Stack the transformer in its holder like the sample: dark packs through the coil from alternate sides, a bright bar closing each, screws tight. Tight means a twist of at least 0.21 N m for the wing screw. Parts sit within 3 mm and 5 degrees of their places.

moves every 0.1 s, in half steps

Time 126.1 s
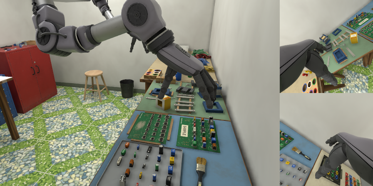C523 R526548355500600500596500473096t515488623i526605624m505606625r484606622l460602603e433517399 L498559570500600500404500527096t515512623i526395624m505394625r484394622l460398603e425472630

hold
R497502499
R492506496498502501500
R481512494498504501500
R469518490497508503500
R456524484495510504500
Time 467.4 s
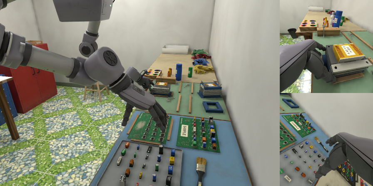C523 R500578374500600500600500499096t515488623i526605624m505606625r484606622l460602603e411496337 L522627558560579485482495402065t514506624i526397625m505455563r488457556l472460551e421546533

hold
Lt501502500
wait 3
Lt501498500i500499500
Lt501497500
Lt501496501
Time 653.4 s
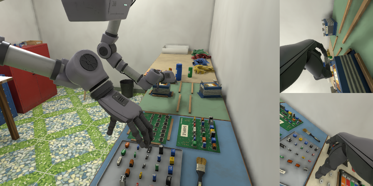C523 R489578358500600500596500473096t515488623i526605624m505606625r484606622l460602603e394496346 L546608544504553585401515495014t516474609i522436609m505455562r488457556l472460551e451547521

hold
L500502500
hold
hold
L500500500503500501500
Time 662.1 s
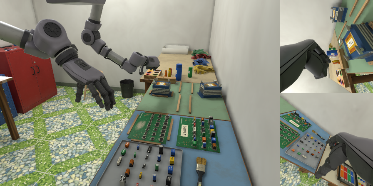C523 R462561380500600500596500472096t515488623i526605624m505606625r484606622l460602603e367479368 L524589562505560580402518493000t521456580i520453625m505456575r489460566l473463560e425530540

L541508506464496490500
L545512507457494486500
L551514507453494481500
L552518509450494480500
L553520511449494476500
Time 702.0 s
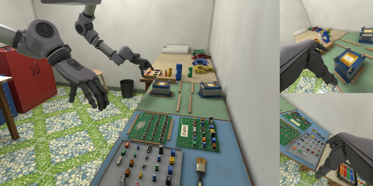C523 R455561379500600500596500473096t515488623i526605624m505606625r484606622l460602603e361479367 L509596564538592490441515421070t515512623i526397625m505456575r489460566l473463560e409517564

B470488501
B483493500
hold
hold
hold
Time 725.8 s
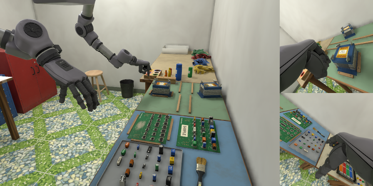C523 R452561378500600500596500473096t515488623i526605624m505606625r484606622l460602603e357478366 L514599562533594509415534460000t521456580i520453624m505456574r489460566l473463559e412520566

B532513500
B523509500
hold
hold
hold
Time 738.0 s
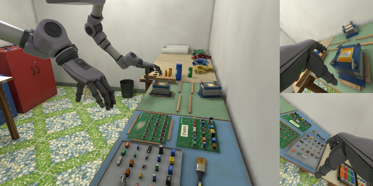C523 R462561380500600500596500473096t515488623i526605624m505606625r484606622l460602603e368478367 L523604567534594509415534460096t515511623i526396625m505395625r489460566l473463559e424520569

L516472486498484505500t500487501i499511501m500510500
L525476476496472508500t500489500i499510500m500510500
L534484466495460510500t500489500i499510499m500511500
L541492460493452515500t500489500i499510500m500511500
L546498456489444517500t500489500i499510500m500511500
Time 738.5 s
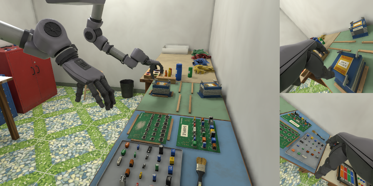C523 R462561379500600500596500473096t515488623i526605624m505606625r484606622l460602603e367478367 L530599560522597512428525435065t515492624i524413625m505411625r489460566l473463559e427529552

L547502455487440516500t500489500i499511500m500511500
L547506453487440516500t500489500i499511500m500511500
L546508456486440514500t500491500i499511500m500511500
L542510459486444509500t500491500i499511500m500511500
L540512464488452509500t500492500i499506500m500511500
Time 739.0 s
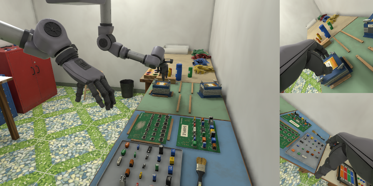C523 R463561379500600500596500473096t515488623i526605624m505606625r484606622l460602603e367478367 L541601548505600505471507405033t515477624i523430626m505428625r489460566l473463559e452537531

L530518472489464506500t500497500i499506500m500505500
L521526482493476505500t500497500m500505500
L511530490497486503500t500497499i500503499m500502499
L505528496t501488497i499506498m500506498r500500497l500499498
L500522500t500499500i500501500m500501500r500500499l500500501
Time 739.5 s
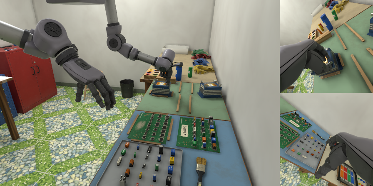C523 R463561379500600500596500473096t515488623i526605624m505606625r484606622l460602603e367478367 L546608542500600500491500400017t515469624i522437625m505437624r489460566l473462559e465537525

Lt500496499i500502500m500502500l500500499
Lt499505501i500498501m500498501r500500502l500500501
Lt500503501r500500501
Ll500500501
Lt500499500i500503500m500503500
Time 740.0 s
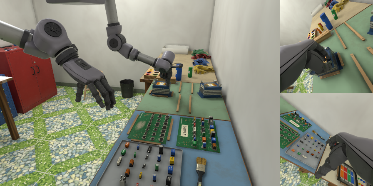C523 R462561380500600500596500473096t515488623i526605624m505606625r484606622l460602603e368478367 L546609543500600500491500400018t515470624i522437625m505436625r489460566l473462559e465537526

L499502498t500495500i500505500m500504500
L499502498500502500500m500504500
L499500498t500496500i500505500m500504500
L499500498500502500500t500496500i500505500m500504500
Lt500496500i500505500m500504500
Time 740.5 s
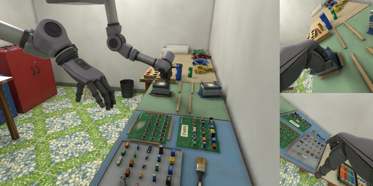C523 R462561380500600500596500473096t515488623i526605624m505606625r484606622l460602603e368478367 L546609542500600500489500401006t515465624i521444625m505442625r489460566l473462560e465537525

L499500498500502500500t500496500i499505500m500504500
L500500500500504500500t500501500i500504500m500504500
L500500500500512500500t500502500i500501499m500504500
L500500500500522500500t501493498i500505498m500502499
L499502498500544500500t502480493i499511496m500506496r500500498l500500498
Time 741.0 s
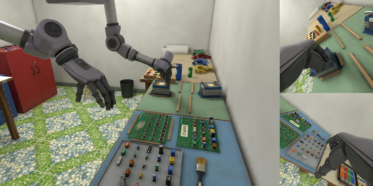C523 R463561380500600500596500473096t515488623i526605624m505606625r484606622l460602603e368478367 L546609542500600500480500402002t515464624i521446626m505447625r489460566l473462560e463537526

L499502498500576500500t503470487i499517493m500511493r500500497
L499500498500596500500t504470485i498520491m500513492l500500497
L500500500500604500500r500500497
L502502499497604499500t503471486r500500497l500500498
L499500498497606499500i498521490m500512493l500500498
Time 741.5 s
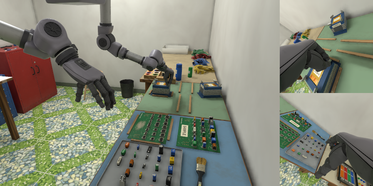C523 R462561380500600500596500473096t515488623i526605624m505606625r484606622l460602603e368478367 L546609542500600500413500451000t516460624i521446626m505449624r489460562l473462556e447536539

L499500498500602500500r500500497l500500498
L501500497500596500500
L499500498500594500500m500511494r500499497l500499498
L499500498500594500500
L499502498498594501500
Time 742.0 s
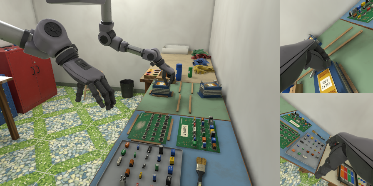C523 R463561380500600500596500473096t515488623i526605624m505606625r484606622l460602603e368478367 L546609542501600501408500539000t517460624i521446626m505450624r488459558l473462553e448532558

L499502498498600501500t501471486m500509495r500499499l500499498
L497502499499604503500
L497502499499606503500t500470485i498523489m500506496r500499499
L497502499499606503500
L498500501499606503500
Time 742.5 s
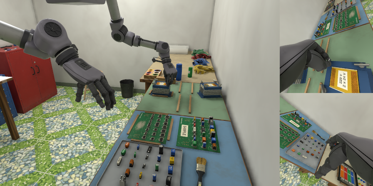C523 R463561380500600500596500473096t515488623i526605624m505606625r484606622l460602603e367478367 L545609541501600501479499598000t518460624i521445626m505452622r488458556l472461551e469528567

L498500501499606503500t499470485i498522490m500504498r500499499l500499499
L496502501501606502500
L496502501501606504500t497471486m500501500
L496502501501608504500
L497502503503602503500
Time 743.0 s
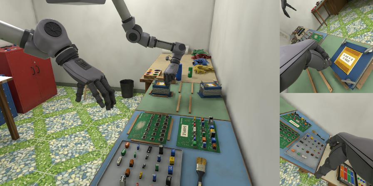C523 R463561379500600500596500473096t515488623i526605624m505606625r484606622l460602603e367478367 L546609541502600499569499572000t520459624i521442627m505454622r488457555l472460550e493528550

L495500504503586503500t494472486
L495500504503562503500t494473486m500506496
L497500503503534501500
L498500505503514501500t492473486
Lm500500499
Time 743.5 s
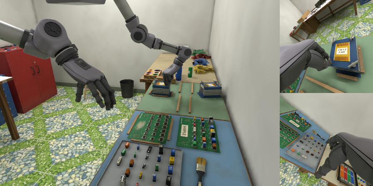C523 R463561379500600500596500473096t515488623i526605624m505606625r484606622l460602603e367478367 L545609541501600499594500533000t522459624i521441627m505458619r488457555l472460550e499527539

hold
L498500505502500499500t496479491i498520493m500499501
L498500505502490499500t497493497i500507498m500501500
L498502505503480501500t500501500i500499500m500501500
L498502505503470501500m500500499
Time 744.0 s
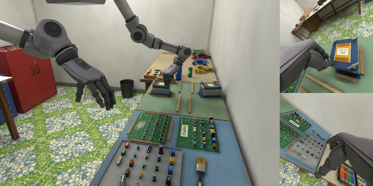C523 R463561379500600500596500473096t515488623i526605624m505606625r484606622l460602603e368478367 L545609541501600499591500541000t522461624i521441627m505458619r488457555l472460550e498527540

L498498505501462502500t499501500m500499500
L496490506500456500500i500499500m500499500
L498480505500446500500t499502500i500497500m500498500
L496478508500428500500t498506500i501493499m500491501r500501503l500501503
L495482510500412500500t496509500m500484502r500503506l501502505
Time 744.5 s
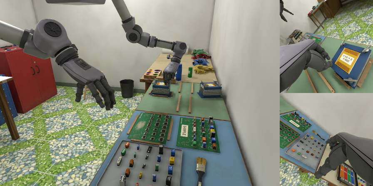C523 R463561379500600500596500473096t515488623i526605624m505606625r484606622l460602603e368478367 L545606542501600501562499578004t521464624i522438627m505452620r488457556l472460551e489528553

L487490517498402501500t495507500i500497498m500485504r500502507l501503506
L480496522498396501500t496503500i500500499m500491503r500502506l500501505
L480498527497394499500m500497502r500500505l500500504
L480498527497394499500i500501500m500498501r500500503
L478498527497394499500t499500500r500500502
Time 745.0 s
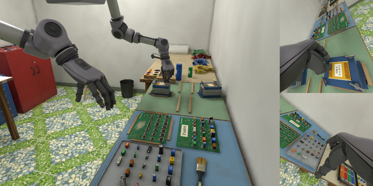C523 R463561380500600500596500473096t515488623i526605624m505606625r484606622l460602603e368478367 L541605548500600502482498598019t516470624i522435626m505437625r489460565l473462558e463524576

L480498527497394499500
L481498524497400499500
L482498521499406496500
L483498523499408496500
L482500521499412498500
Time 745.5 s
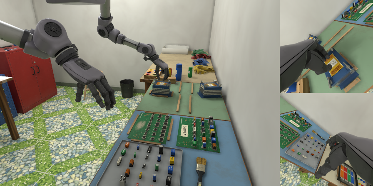C523 R462561379500600500596500473096t515488623i526605624m505606625r484606622l460602603e368478367 L536605556500600500407500537019t515470624i522436625m505436625r489460566l473462559e441523575

L485500523500410500500
L483500523499406498500
L482500526501404497500
L481500528502398499500
L482500528502400499500
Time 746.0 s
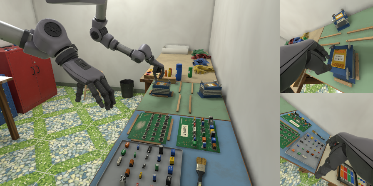C523 R462561380500600500596500473096t515488623i526605624m505606625r484606622l460602603e367478367 L531605563499600500412499453019t515470624i522436625m505436625r489460566l473462559e433528562

L485502523501414497500
L489510517500436500500
L493520511500464500500
L499524503
L500516500
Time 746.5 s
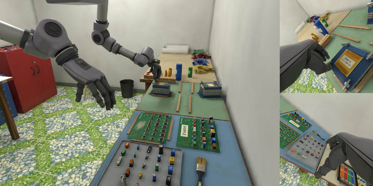C523 R463561380500600500596500473096t515488623i526605624m505606625r484606622l460602603e368478367 L528608567500600500444500417019t515470624i522436625m505436625r489460566l473462559e437531554

L500506500
hold
hold
Lt500498500i500503500m500501500
Lt500495500i499505500m500504500
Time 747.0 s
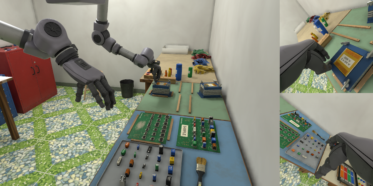C523 R463561380500600500596500473096t515488623i526605624m505606625r484606622l460602603e368478367 L528609567500600500444500417017t515469624i522437626m505437625r489460566l473462559e438532554

L500500500500502500500i499506500
Lt500496500i499506500m500504500
Lt500496500i499506499m500504500
L500500500500502500500t500496500i499506499m500504500
L500500500500504500500t500496500i499505500m500504500
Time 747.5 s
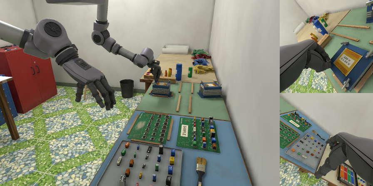C523 R462561379500600500596500473096t515488623i526605624m505606625r484606622l460602603e368478367 L528609567500600500442500418004t515464624i521446625m505443625r489460566l473462559e437531554

L498500501500506500500t500501500i500503500m500504500
L498500501500516500500i500499500m500504500
L500502500500532500500m500504500
L499502498500560500500t500492498i500505498m500502499
L499500498500586500500t502480493i499512496m500506496r500500497l500500498
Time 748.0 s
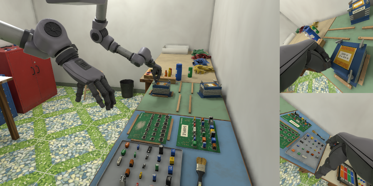C523 R463561380500600500596500473096t515488623i526605624m505606625r484606622l460602603e368478367 L528609567500600500417500444001t515463624i521445626m505448625r489460566l473462559e434529559

L497500499500596500500t503470487i498519493m500511493
L497500499500594500500t504470485i498520491m500512492r500500497l500500498
L499500498498586501500t503471486i498520491r500500497l500500498
L500500500498578501500r500500497l500500498
L498500501500574500500r500500497l500500498
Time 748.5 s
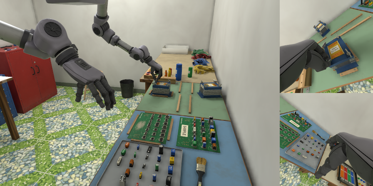C523 R463561380500600500596500473096t515488623i526605624m505606625r484606622l460602603e368478367 L528609566500600500402500522000t515460624i521447626m505448624r489460561l473462555e434520576

L498500501500574500500r500499497l500500498
L498500501498574501500
L498500501499576503500r500499497l500499498
L498500501501582502500
L497500499500588500500
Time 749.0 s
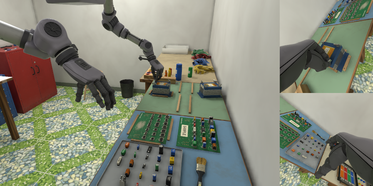C523 R463561380500600500596500473096t515488623i526605624m505606625r484606622l460602603e368478367 L528609566501600501442499581000t515460624i521447626m505448624r488459557l473461553e449512590

L498500501498594501500i498520491r500499499l500499498
L498500501499602503500
L498500501499602503500
L498500501501604502500
L498500501501602502500
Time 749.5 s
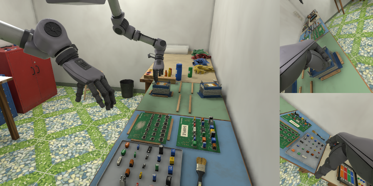C523 R463561379500600500596500473096t515488623i526605624m505606625r484606622l460602603e367478367 L527609567501600500532500595000t515460624i521447626m505448624r488458556l472460551e468519583

L498500501501604502500
L498500501501604502500
L498500501501602502500
L500498500503584503500
L500498500503562503500
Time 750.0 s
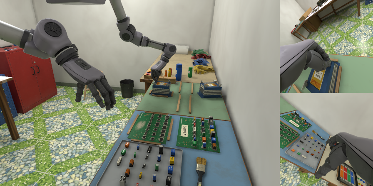C523 R463561379500600500596500473096t515488623i526605624m505606625r484606622l460602603e367478367 L527609567501600500593500537000t515460624i521447626m505448624r488458556l472460551e480528564

L500498500501534502500
Lt504474488i498519491m500511494r500499500l500499500
Lt504477490i499517492m500510495
Lt503480492i499515493m500508496
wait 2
L499500498500488500500t502488496i499508497m500504498
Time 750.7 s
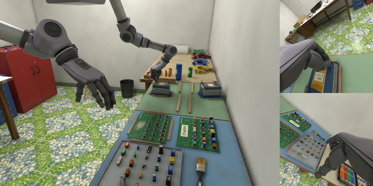C523 R462561380500600500596500473096t515488623i526605624m505606625r484606622l460602603e368478367 L527609567500600500596500528000t515461624i521447626m505448624r488457556l472459551e481529560

L499500498500476500500t500499500i500501500m500501500
L499500498500468500500t500501500i500499500m500499500
L499498498500462500500i500499500
L500490500500456500500t500500499i500498500m500500499
L500482500500450500500t501500499i500498500m500500499
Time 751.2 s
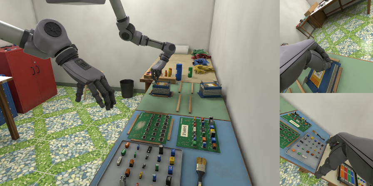C523 R462561379500600500596500473096t515488623i526605624m505606625r484606622l460602603e368478367 L527608566500600500582500557003t514464624i521446626m505445625r488457556l472459551e478526567

L501478502500434500500t501503499i500495500m500497499
L500482500500418500500t501507500i501491500m500492499r500502504l500502503
L500490500498406501500i501491500m500490500r500501505l501503505
L500496500497398499500t500504501m500493501r500501505l501502506
L500498500499398498500i500498500m500498501r500501505l500501505
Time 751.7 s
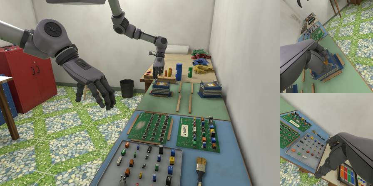C523 R463561380500600500596500473096t515488623i526605624m505606625r484606622l460602603e368478367 L527605566499600501518500598019t515470624i522436626m505436625r488458561l473462556e466516586

L502500499499400498500r500501505
L502502499499398498500r500501504l500500502
L500502500499400498500
L500500500501408497500
L502500499501418497500
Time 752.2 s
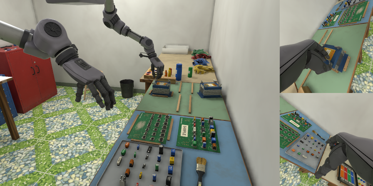C523 R462561380500600500596500473096t515488623i526605624m505606625r484606622l460602603e368478367 L527605567498600500433499574019t515471625i522436626m505436625r489460566l473462559e448509593

L502500499501420497500
L502498499501422497500
L501500497501424497500
L502500499503422497500
L500502500504418499500
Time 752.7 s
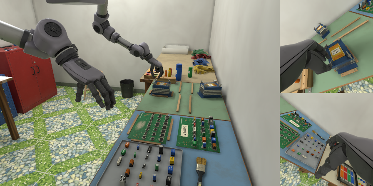C523 R462561380500600500596500473096t515488623i526605624m505606625r484606622l460602603e368478367 L528605566499600499400499510019t515471625i522436626m505436625r489460566l473462559e433518579

L500502500504420499500
L503504501504430499500
L501512502502446499500
L502522499502472499500
L500524500502490499500
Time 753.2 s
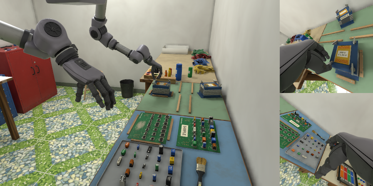C523 R462561379500600500596500473096t515488623i526605624m505606625r484606622l460602603e367478367 L528607566500600499410499456019t515471625i522436626m505436625r489460566l473462559e432525565

L500514500
hold
hold
Lt500498500i500502500
L501500502500502500500t500495500i500505500m500504500
Lt500494500i499506500m500505500
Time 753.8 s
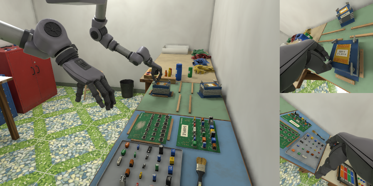C523 R462561379500600500596500473096t515488623i526605624m505606625r484606622l460602603e368478367 L528609567500600500410500456016t515469625i522438626m505437625r489460566l473462559e433526564

Lt500494500i499506500
L500502500500502500500t500495500i499506500m500505500
Lt500495499i499506499m500505500
L500500500500504500500t500500499i499506499m500505500
L500500500500506500500m500505500
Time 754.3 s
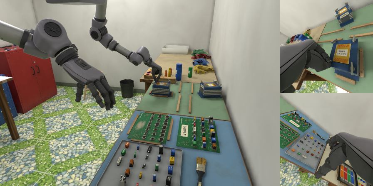C523 R462561379500600500596500473096t515488623i526605624m505606625r484606622l460602603e368478367 L528609567500600500409500458003t515464625i521446626m505445625r489460566l473462559e433526565

L500500500500516500500t500499500i500501500m500503500
L500500500500530500500t501489497i500504498m500503498r500500499l500500499
L497500499500552500500t501488497r500500498l500500498
L499502498500570500500t501488497i500506498m500503498r500500497
L500500500500576500500i499508497r500500497l500500498
